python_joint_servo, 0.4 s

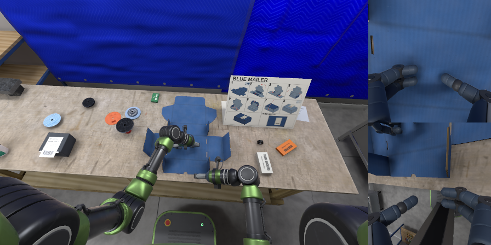R joints 3 -27 115 64 -86 77, 320 -79 969, 19 39 -90, 7 -92 -38, 40, tips 0 -29 130, 12 28 131, -12 28 131. L joints -19 5 84 37 -69 98, 506 14 904, 17 0 -98, 0 -100 0, 40, tips 0 29 129, 12 -28 131, -12 -29 130. Torso joints 800. Base. Head 3 57. Camera 100 3 1792, 54 3 -84, 5 -100 0
right.servo_j([0.050, -0.472, 2.013, 1.112, -1.505, 1.346])
right.gripper.move(0.040)
right.move_thumb(0.000, -0.029, 0.130)
right.move_index(0.012, 0.028, 0.131)
right.move_middle(-0.012, 0.028, 0.131)
left.servo_j([-0.338, 0.084, 1.458, 0.647, -1.202, 1.712])
left.gripper.move(0.040)
left.move_thumb(0.000, 0.029, 0.129)
left.move_index(0.012, -0.028, 0.131)
left.move_middle(-0.012, -0.029, 0.130)
torso.move(0.800)
base.move(0.000, 0.000, 0.000)
head.move(0.050, 1.000)

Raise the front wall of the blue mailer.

right.servo_j([0.031, -0.478, 1.943, 1.124, -1.452, 1.281])
right.move_thumb(0.000, -0.030, 0.130)
left.servo_j([-0.336, 0.090, 1.416, 0.655, -1.176, 1.689])
left.gripper.move(0.041)
left.move_middle(-0.012, -0.028, 0.130)
